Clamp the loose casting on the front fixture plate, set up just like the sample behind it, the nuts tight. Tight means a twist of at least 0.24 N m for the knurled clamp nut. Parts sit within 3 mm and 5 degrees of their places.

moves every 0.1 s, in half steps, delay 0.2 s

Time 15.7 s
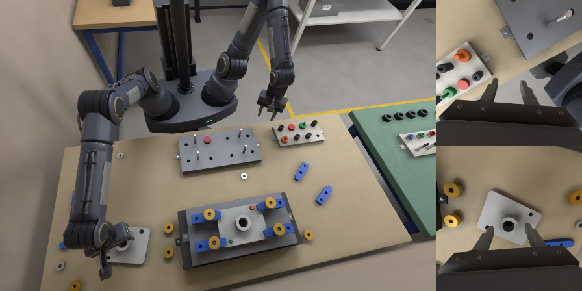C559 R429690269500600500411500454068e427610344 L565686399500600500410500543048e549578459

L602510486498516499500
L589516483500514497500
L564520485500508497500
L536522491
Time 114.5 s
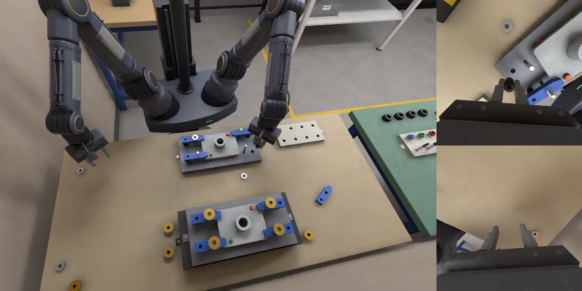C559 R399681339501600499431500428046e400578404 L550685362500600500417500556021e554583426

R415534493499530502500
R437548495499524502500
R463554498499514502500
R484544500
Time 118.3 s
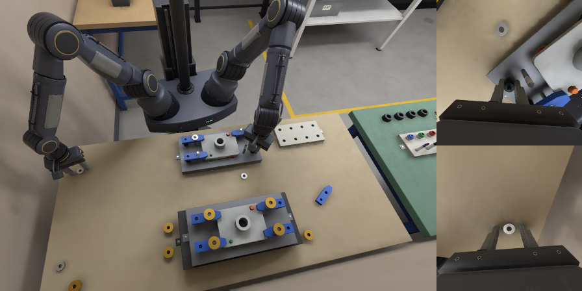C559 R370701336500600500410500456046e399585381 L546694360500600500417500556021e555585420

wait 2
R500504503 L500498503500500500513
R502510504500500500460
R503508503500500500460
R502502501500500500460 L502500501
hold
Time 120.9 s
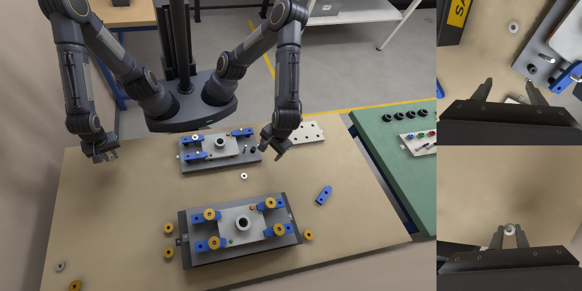C559 R407688346500600500410500456024e400578404 L561682352506600504441500581081e558587419

R602482530 L553498471504536493500
R601484529 L553500471502536491500
R601484529 L553498471501536493500
R599482527 L551498469501534493500
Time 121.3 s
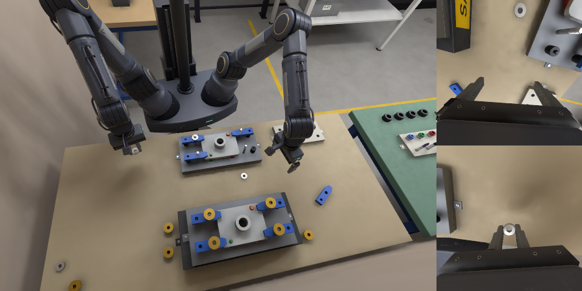C559 R430684352499600500410499456024e400578406 L573682345512599505465499594110e561591413

R604482528 L555498468500536490500
R602482527 L552498468499536492500
R602482530500500500500 L552498468499536492500
R604482528 L552498468498536490500
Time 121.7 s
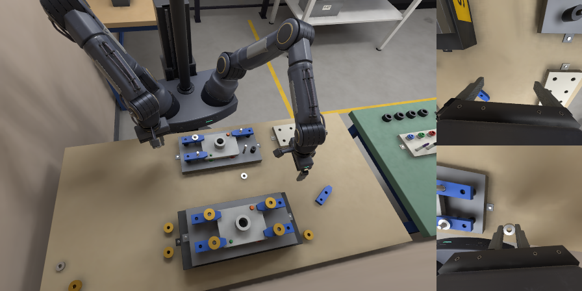C559 R449681356499600500410499456024e404578400 L583682339518598503488499599110e564595409

R604482528 L552498468498536490500
R601482529 L552498468496536492500
R601482529 L551500467498536493500
R601484529 L551502467496536492500
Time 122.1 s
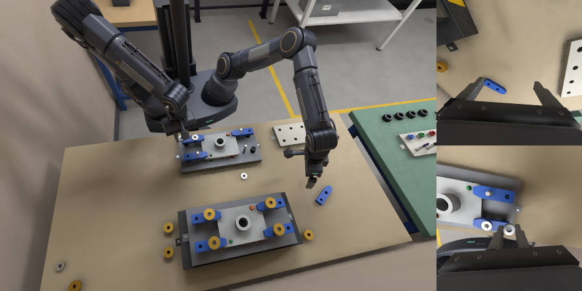C559 R472678362499600500410499456024e414577391 L595681331524597497516500599110e567600406

R599484527 L548506467496536492500
R598482529 L547508468496536492500
R601482529 L547518468495536493500
R599484527 L541528472495534493500
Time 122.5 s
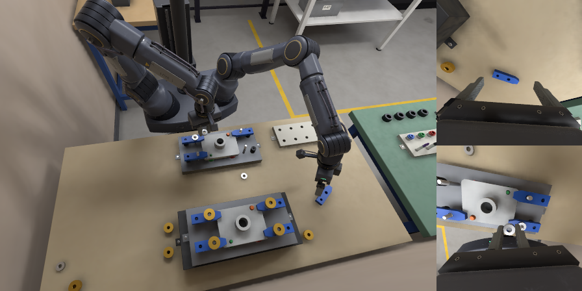C559 R497674369499600500410499457024e430578385 L608682322527595487545500589110e572606403

R599490527 L531538479494526495500
R596500528 L520544485495518496500
R579516524 L511540493497510497500
R556530517 L501528498
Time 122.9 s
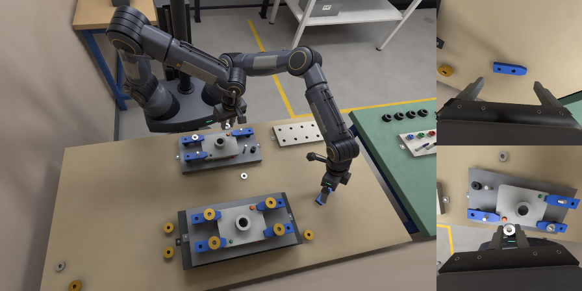C559 R519671374499600500410499456024e448582383 L617689316527593477566500576110e577613402

R529532509 L496512502
R507526504
R499514502
L497498500
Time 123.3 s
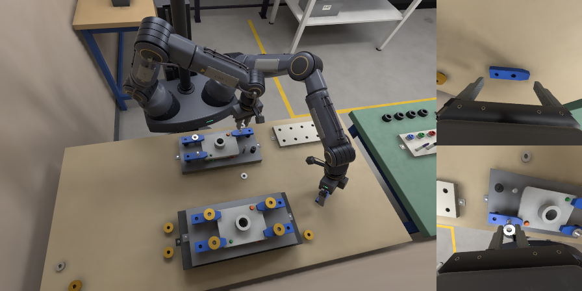C559 R533676378499600500410499456024e461587383 L619696315527593474569500573110e579616401

R497500500
hold
hold
hold
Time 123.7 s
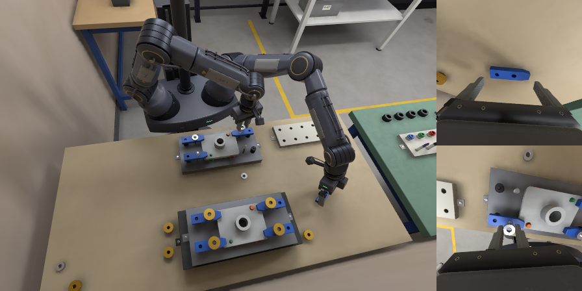C559 R533678378500600500410500456024e462587383 L618696315527593474569500573110e579616401

hold
hold
hold
R494498501 L496496502
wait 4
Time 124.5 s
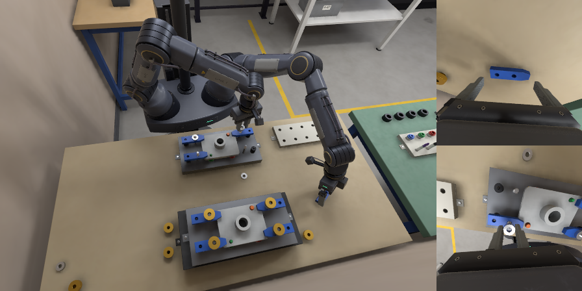C559 R533678378500600500410500456024e461587383 L618695315527593474569500573110e579616401

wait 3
R497500500 L496498505
R497504500 L496502505
R497506500 L499506504
R497508500 L499508502
R499510502 L499508502
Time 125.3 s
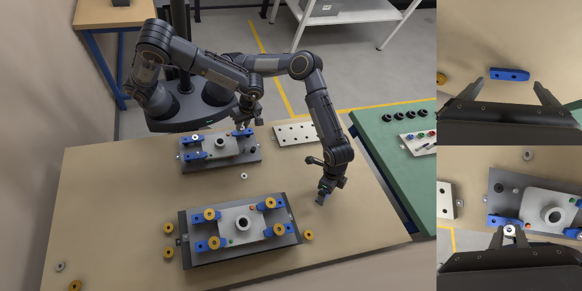C559 R533679378499600500410499456024e462587383 L618696315527593474569500573110e579616401

R499510502 L497508500
R496510502 L496510502
R496508502 L497508500
R497508500 L499508502
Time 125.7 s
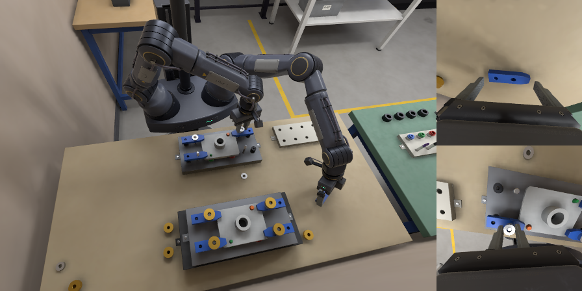C559 R533681378499600500410499456024e463588382 L618699315527593474569500573110e579617401

R499508502 L499510502
R499510502 L496510502
R496510502 L496506502
R496508502
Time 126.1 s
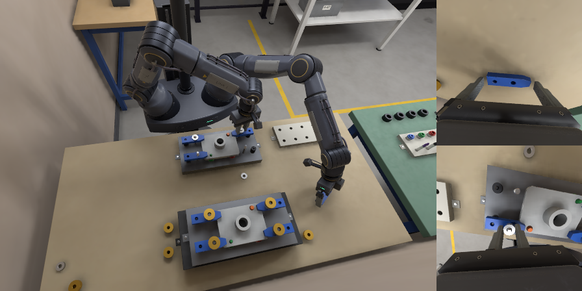C559 R533683378500600500410500456024e463588382 L618701315527593474569500573110e579618400

R499506502
hold
R497498500
hold
hold
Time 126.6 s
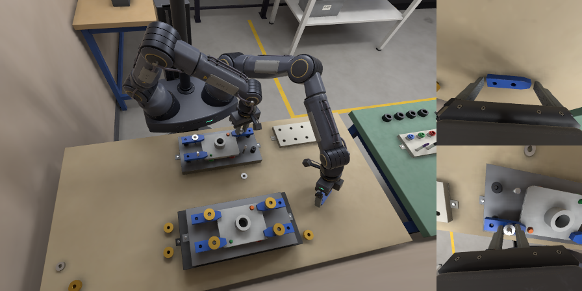C559 R533685378500600500410500456024e464589382 L618702316527593474569500573110e579618400

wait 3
R499498502500500500514 L499498502500500500460
L499498502500500500460
L497498500500500500460
hold
L496498502500500500460
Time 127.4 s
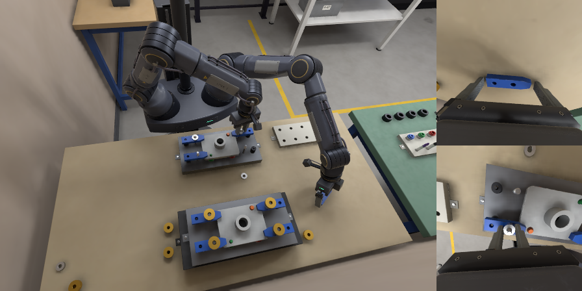C559 R533685378499600500410499456025e464589382 L618702315527593474569500573110e579618400

L497498503500500500460
L497498503500500500490
L499498502500500500490
L499498502500500500490
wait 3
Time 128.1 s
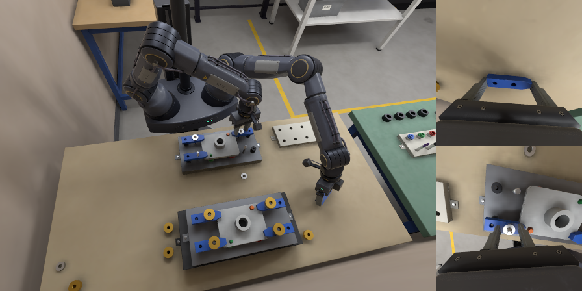C559 R533685378499600500410499456038e464589382 L618702315526593474569500573094e579618400

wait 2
R493478499 L492482504500496500500
R485458490500500497508 L485466509501492498500
R460454470498500496500 L473460514500480497500
R432462447495502496500 L465466520498468499500
R417476434494504498500 L461472522500462500500
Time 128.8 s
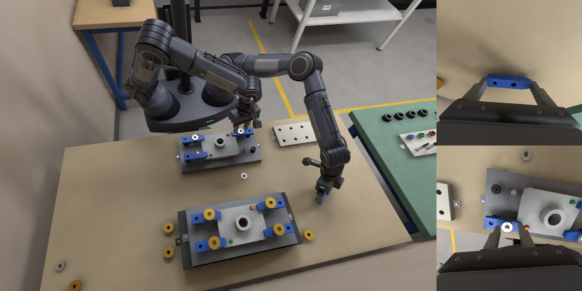C559 R531679376501600500410500456038e461587382 L617698317528593476565500576094e578616401

R414490432494506498500 L463474524500460500500
R413500429496504499500 L461478525500462500500
R413502429494504498500 L460482527500462500500
R411502429494504498500 L458482525500462500500
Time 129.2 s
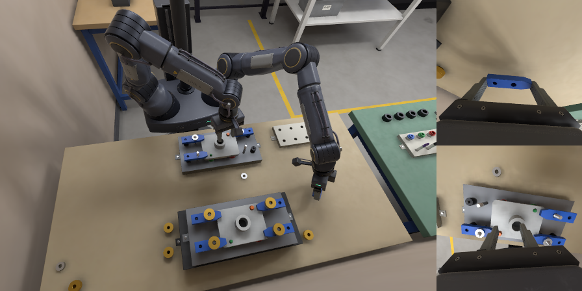C559 R513675362503600496409501459046e445582381 L609693321534593484541500591094e571608401

R414502432494504498500 L458482525501462498500
R411502429493504499500 L458484525501462498500
R412502430493504499500 L457484524500462500500
R413502429494504498500 L458484525500462500500
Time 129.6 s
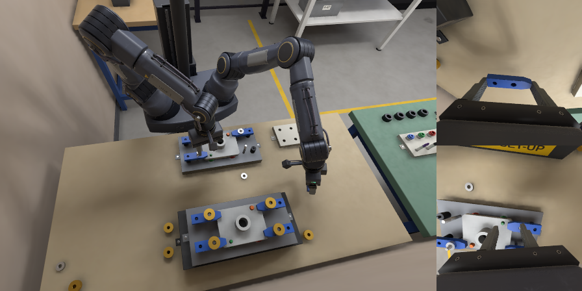C559 R497676348504600492408501461046e431580381 L601690326537593494517500599094e565603400

R415504430494504498500 L458484525500462500500
R413502429494506498500 L457486527500462500500
R415502433493506499500 L458484525500462500500
R412502430493504499500 L457484524500460500500
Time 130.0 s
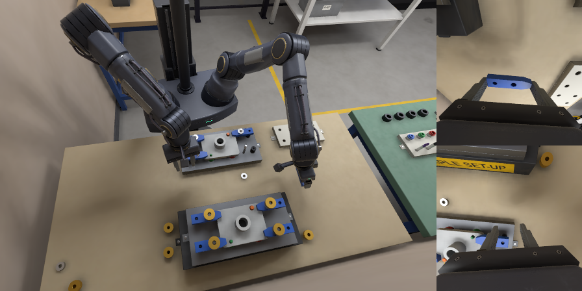C559 R476677330506599487407501464046e421580382 L591687332537593506484500599094e559599399

R415502430494504498500 L457484524502462501500
R415502430494504498500 L458486525502464501500
R413502429493504499500 L457484527500462500500
R412502430493504499500 L456484526500460500500
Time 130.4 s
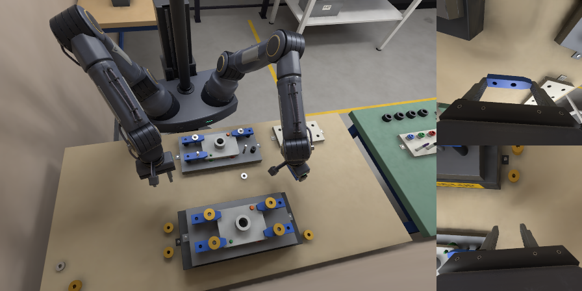C559 R457678315507598483405501468046e414581381 L582684337533593517457500590094e555597399

R414502432494504498500 L457484524500462500500
R417502431494504498500 L458486525500464500500
R415502430493506499500 L457486527500462500500
R413502429493506499500 L456486526500460500500
